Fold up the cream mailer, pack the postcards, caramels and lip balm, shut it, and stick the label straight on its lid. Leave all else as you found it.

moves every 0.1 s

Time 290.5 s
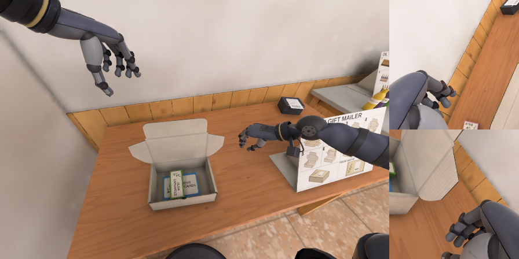C544 R551611340483598512418479554014t515532625i521561626m504561626r488562622l473563609e634558266 L457534326505599510457511410079t516501625i519403627m504412625r488424621l474438607e386541283 E492544

Lt499511498i502491497m500482500r500473501l498463498
Lr500487498l501487495
Ll500494497
Ll500495497
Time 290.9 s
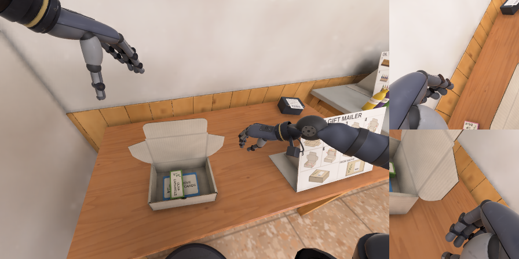C544 R551611340483598512418479554014t515532625i521561626m504561626r488562622l473563609e634558266 L457534326505599510457511410096t515512623i521394624m504394625r488394622l472399604e386541284 E492544

hold
L498502502t500497501i500508502m500504500r500504500l500503502
L491512516497502502500t500489501i500510501m500512500r500512500l500509505
L482523530495503504500t500489501i500509501m500512500r500512500
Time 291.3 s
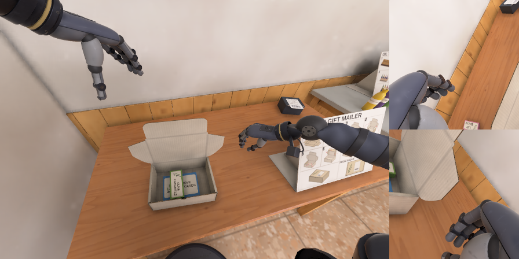C544 R551611340483598512418479554014t515532625i521561626m504561626r488562622l473563609e634558266 L455536329504600508456509411093t515508624i521401625m504399625r488398622l472401605e385543284 E492544

L478529537494504505500i500505500m500505500r500510500l500503501
L478530538494504505500t500496500i500505500m500504500l500502501
L480529536495504504500i500503500m500501500
L481530535496504504500t500491501i500505501m500504500
